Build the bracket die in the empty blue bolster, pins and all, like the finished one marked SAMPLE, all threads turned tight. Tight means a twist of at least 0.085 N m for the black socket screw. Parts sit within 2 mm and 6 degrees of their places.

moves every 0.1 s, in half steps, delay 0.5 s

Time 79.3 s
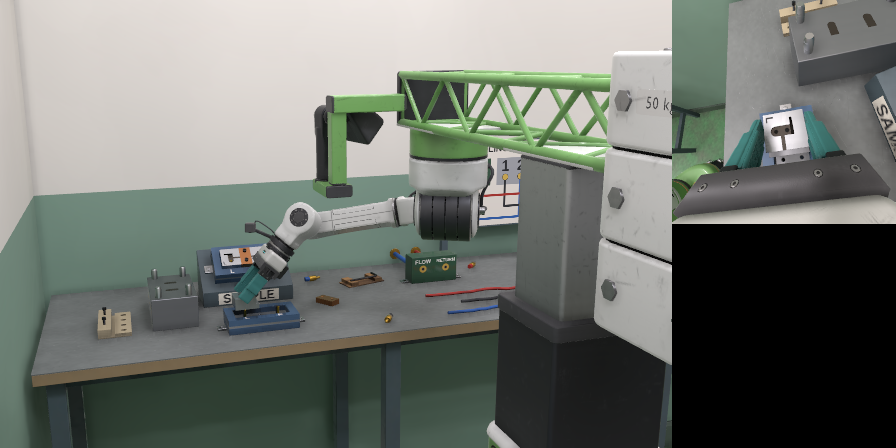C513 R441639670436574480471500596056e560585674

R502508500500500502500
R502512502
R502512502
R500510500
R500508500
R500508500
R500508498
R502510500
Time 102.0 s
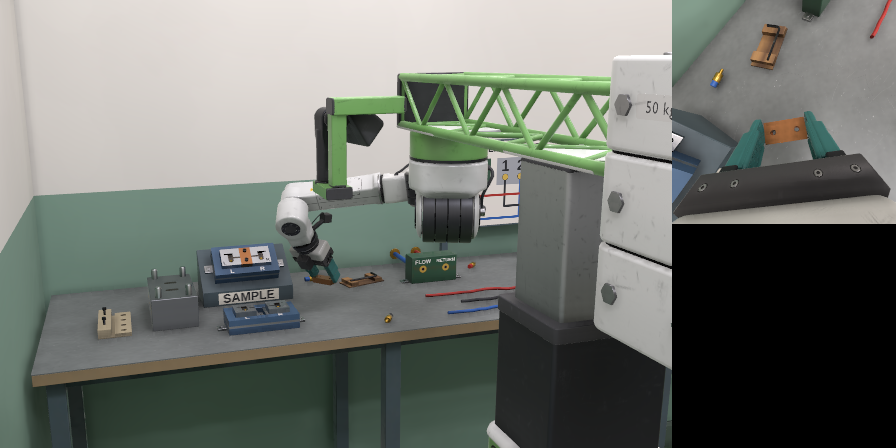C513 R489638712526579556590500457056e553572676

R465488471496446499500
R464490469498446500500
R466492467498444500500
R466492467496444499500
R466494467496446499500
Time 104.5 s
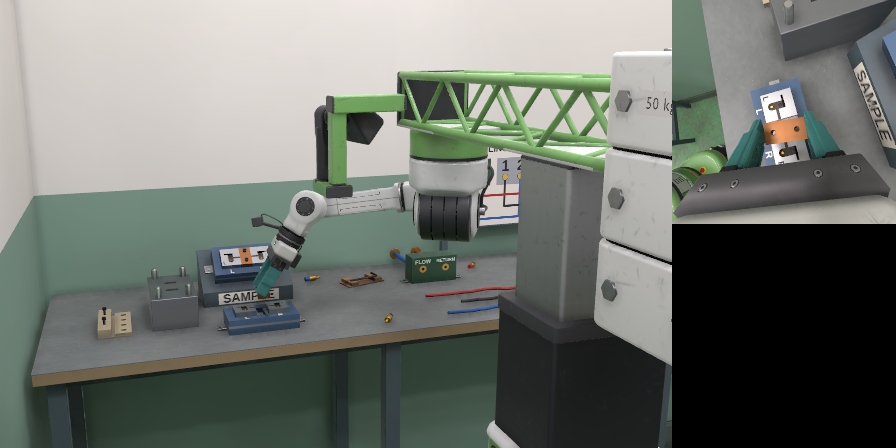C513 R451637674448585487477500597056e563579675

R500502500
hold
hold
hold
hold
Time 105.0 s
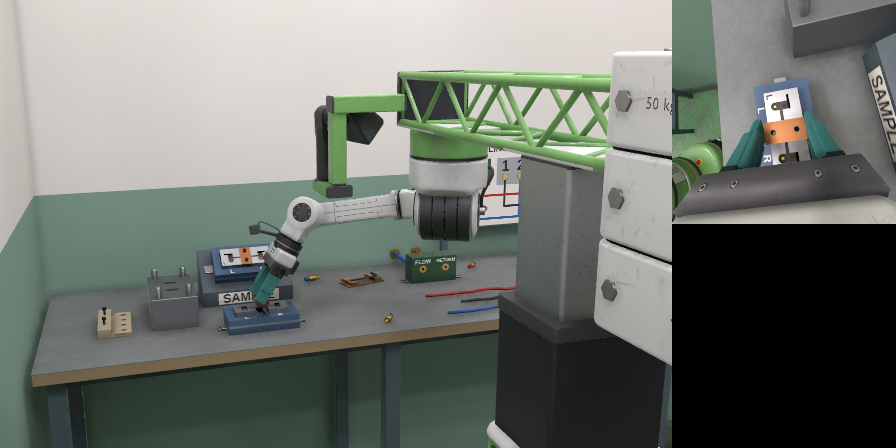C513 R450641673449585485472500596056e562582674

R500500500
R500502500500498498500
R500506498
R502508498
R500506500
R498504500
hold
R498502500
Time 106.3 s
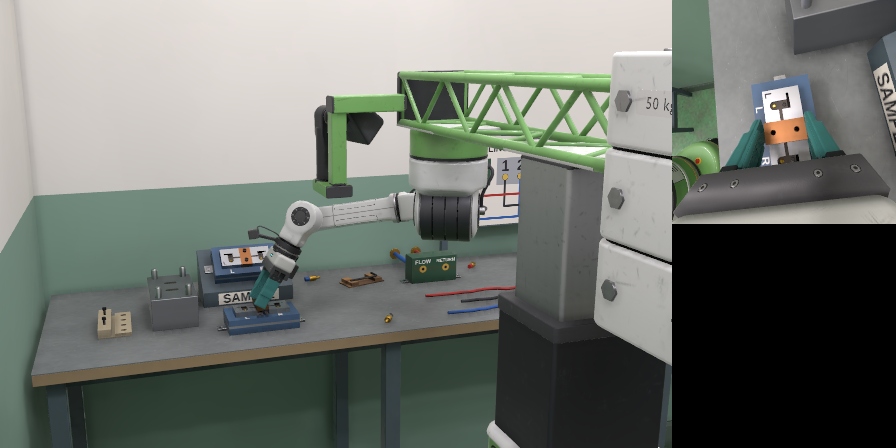C513 R450644673450585484471500596056e561583674

R502508500496500512500
R502504500497500508500
R502502500498500504500
R500500500500500502500
hold
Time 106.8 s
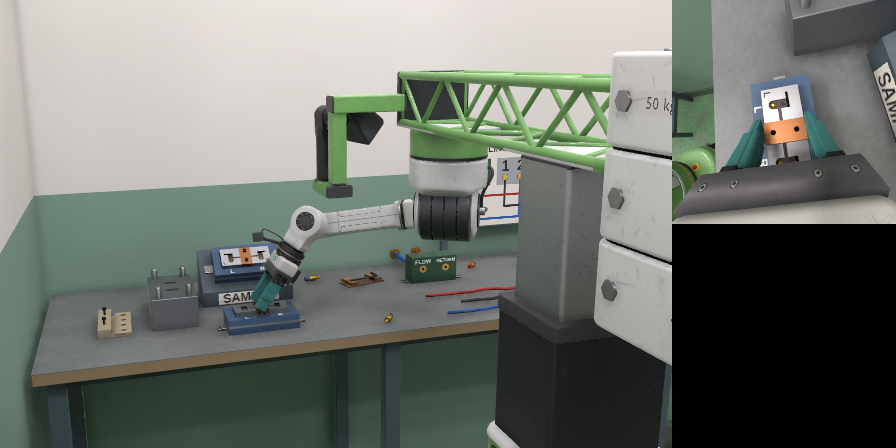C513 R450646673443580483471500596056e565589673

hold
hold
R500502498500500500514
hold
hold
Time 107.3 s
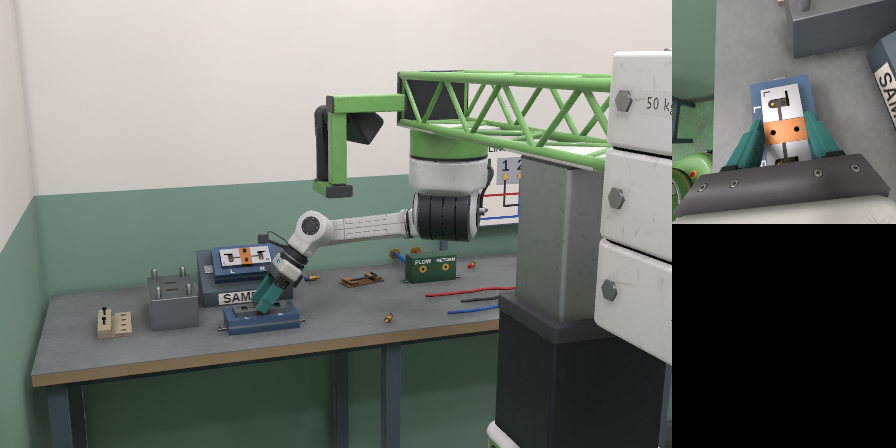C513 R450646673440578482471500596056e567592671

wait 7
R500498502
hold
hold
R500500500
hold
hold
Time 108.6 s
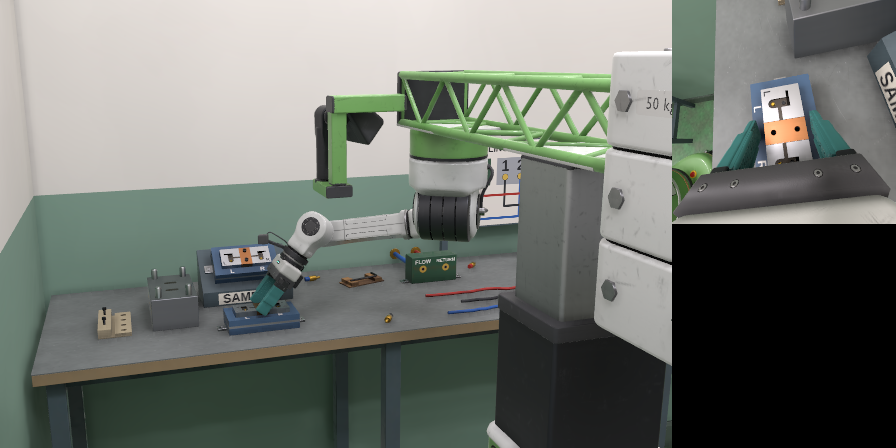C513 R450647673440578482471500596070e567593671

R500496500
R500488500
R500468500
R500450500
R500432498
R500424498
R500428500
R500442500
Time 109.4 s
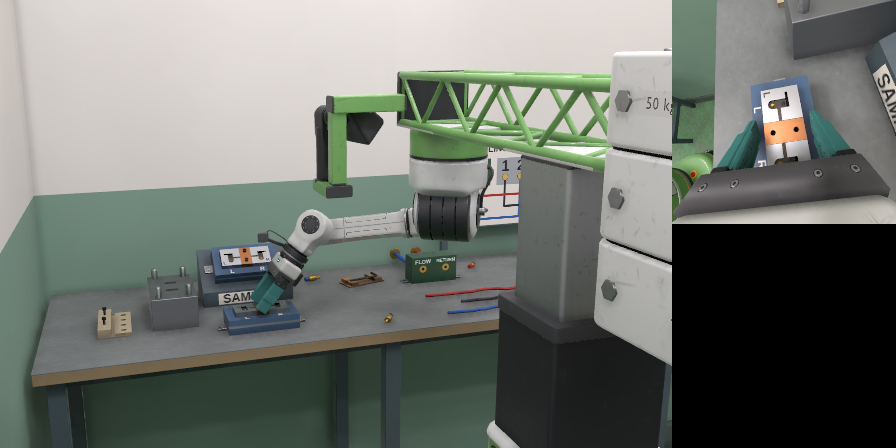C513 R450642673440578482471500596070e567591672

R500462500
R500480500
hold
hold
hold
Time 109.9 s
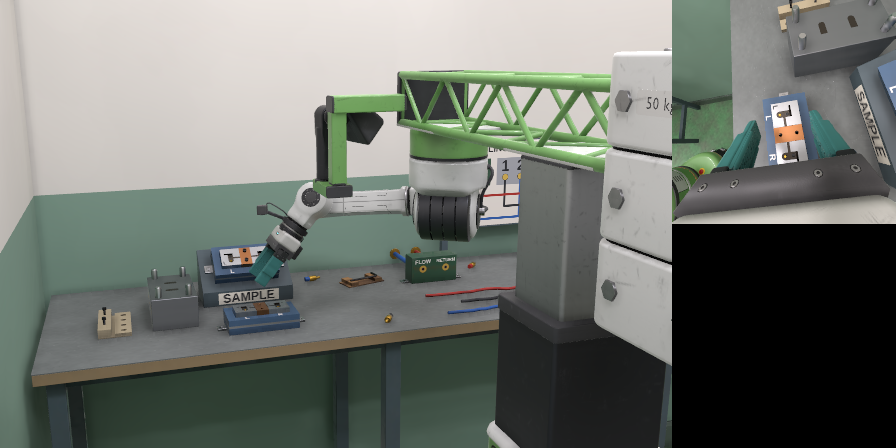C513 R450626673440578482471500596070e567580674

B502501503
B506504513
B512508527
R498500498 B519512540
B524515551
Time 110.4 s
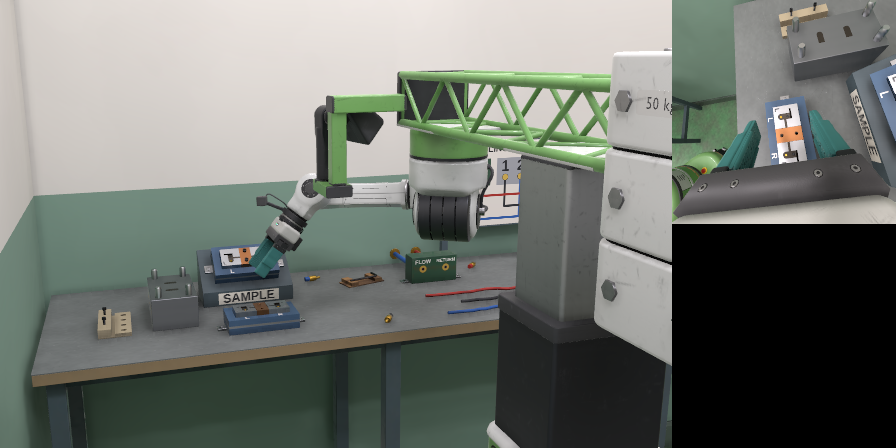C513 R450624673440578482471500596070e567579674

B527518560
B530521567
B532522570
B532522570
B531521568
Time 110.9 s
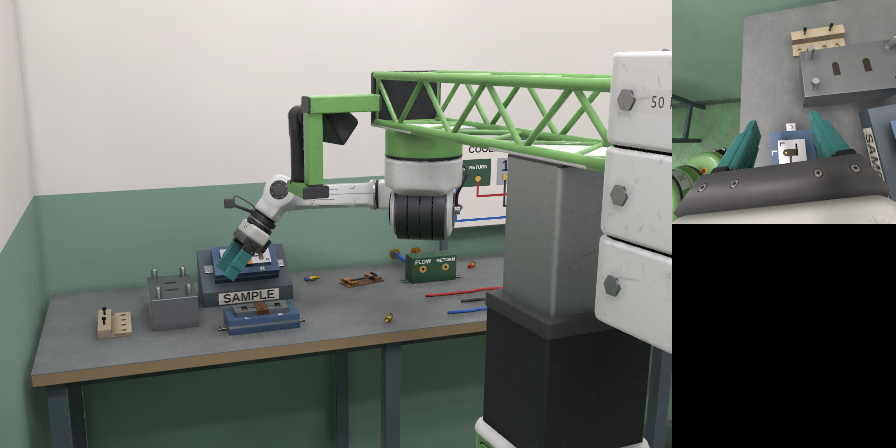C513 R423624663443578475459500591070e539579678

B528519562
B524516552
B519512540
B513508527
B506504514
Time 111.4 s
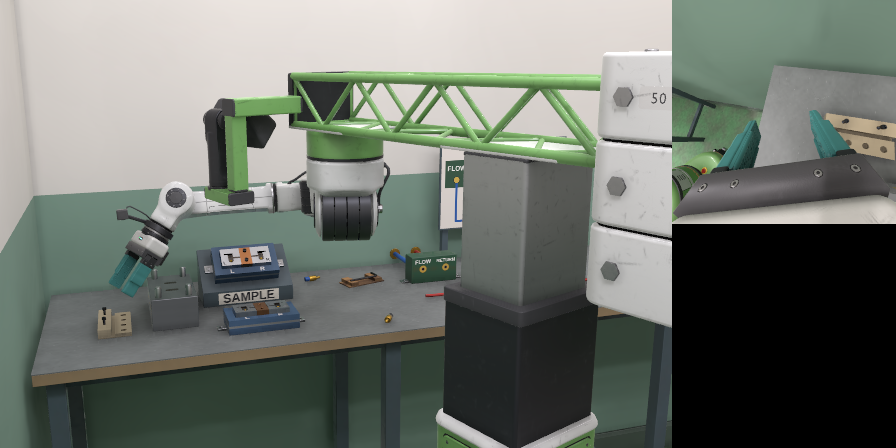C513 R369624629451578461437500578070e478579675

hold
hold
hold
hold
hold
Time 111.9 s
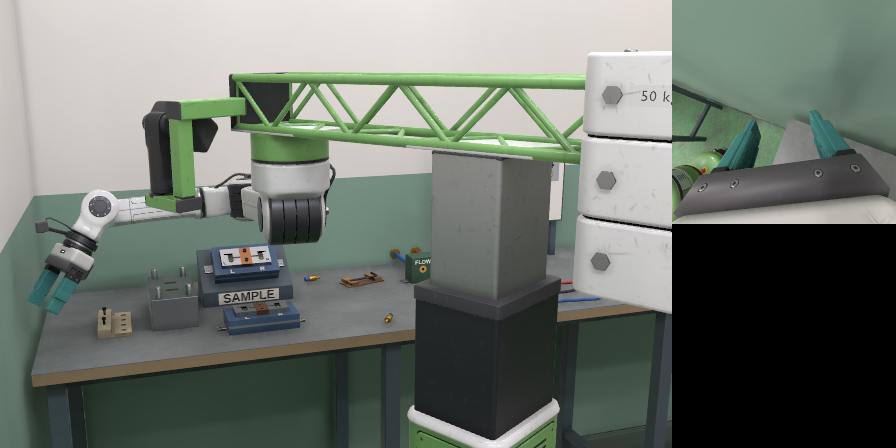C513 R346624607457578455427500568070e448579667

R501498504502500500500 B500500500
R502498512506498499460
R508498535514494498460
R514498562525488497460
R519504587535484492500
R522514600540480489460
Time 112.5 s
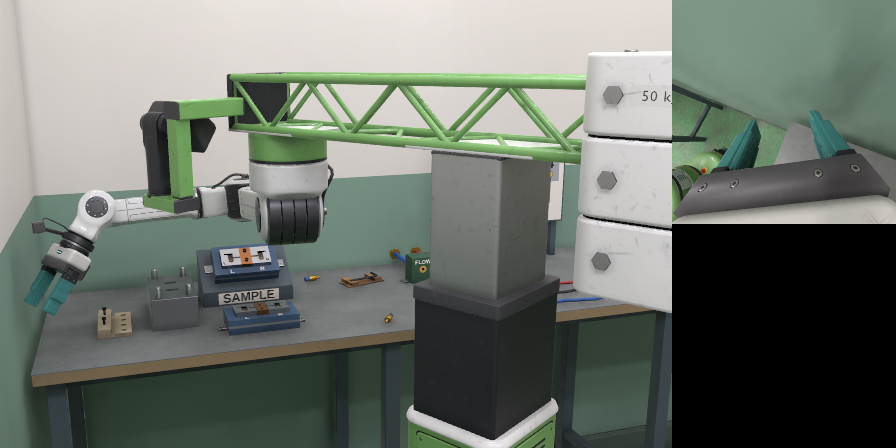C513 R346623608457579455427499568070e447579667

R523522604538478487468
R525528602534476484500
R524530594531478482500
R522532583527480481500
R517532573522482483500
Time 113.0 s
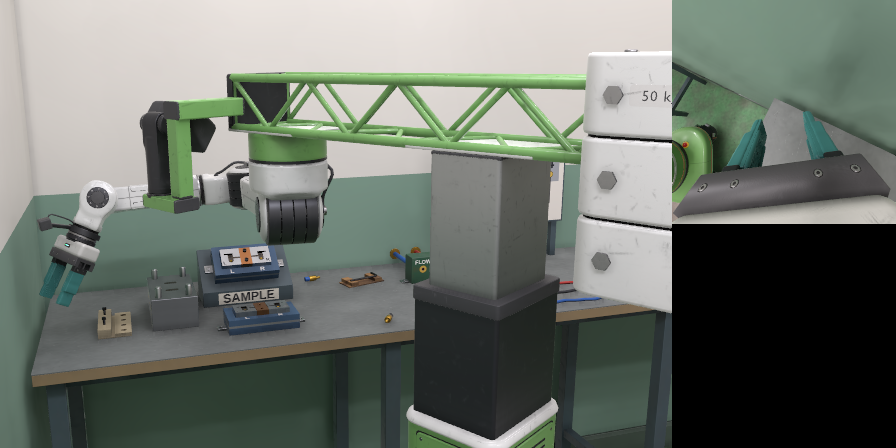C513 R351625628468591473418487555039e449570668

R516532565516484484500
R515532556514484484500
R514530548512486485500
R511528540509490489500
R510526534505492491500
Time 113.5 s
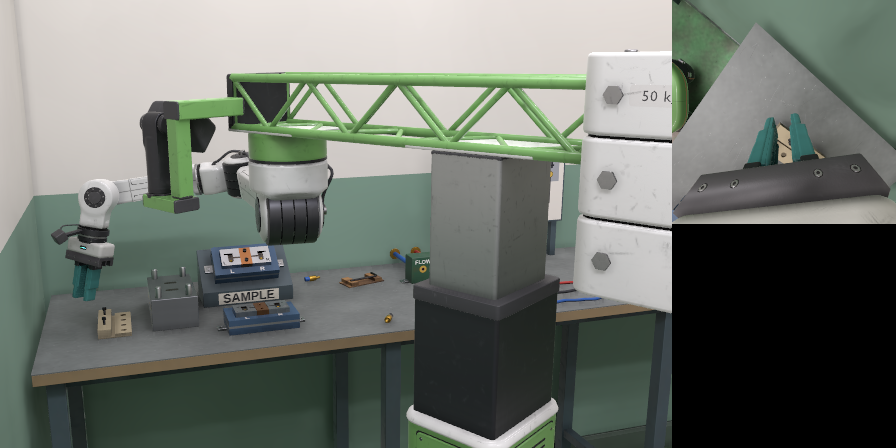C513 R356633650485598491408489537021e446565667

R507526523505494493500
R504522517503496494500
R503516508
R502508502
hold
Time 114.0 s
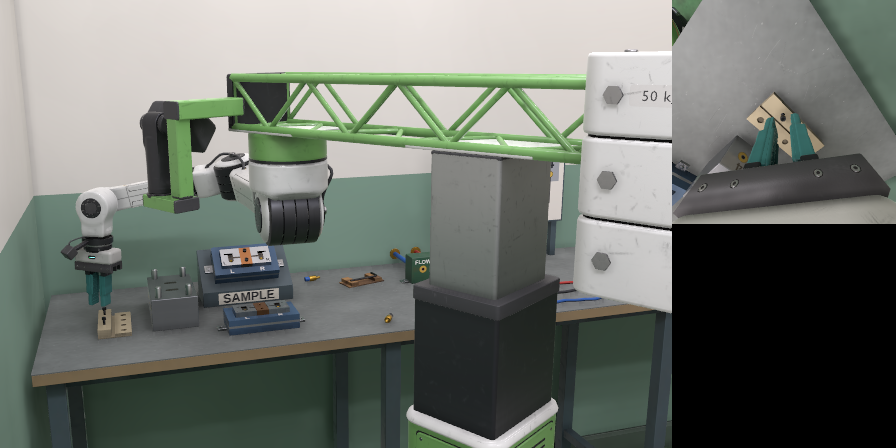C513 R360642663498600498403499525021e442567665

R500500500
R500500500
hold
hold
hold
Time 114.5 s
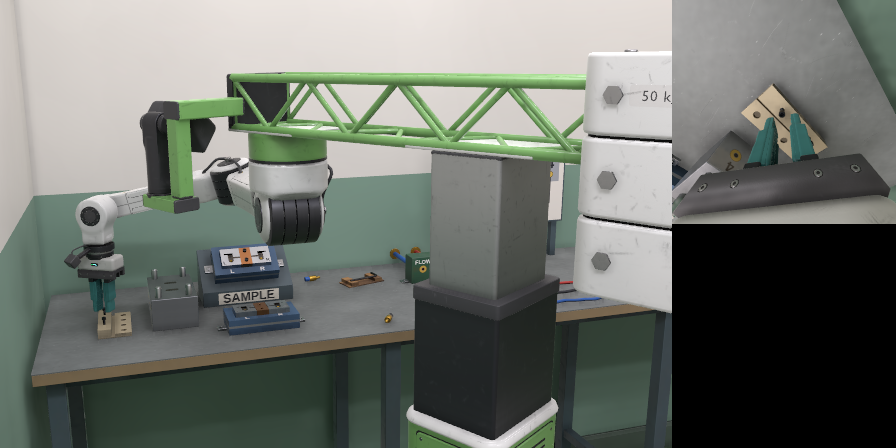C513 R360645664500600499403500524021e441568665

hold
R498500498
hold
R500498498
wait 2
R500500498502498500500
R501502496
R501506492
R501512490
